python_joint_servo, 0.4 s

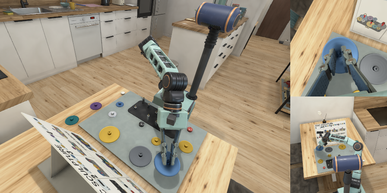R joints -146 -41 -97 88 130 -57 18, 614 231 865, 43 29 -85, 56 -83 0, 15. Torso joints 54. Base. Camera 931 282 1372, -69 -38 -61, -54 84 9
arm.servo_j([-2.556, -0.715, -1.698, 1.533, 2.268, -0.989, 0.318])
arm.gripper.move(0.015)
torso.move(0.054)
base.move(0.000, 0.000, 0.000)

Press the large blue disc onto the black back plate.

arm.servo_j([-2.237, -0.623, -1.465, 1.807, 2.334, -0.919, 0.363])
arm.gripper.move(0.000)
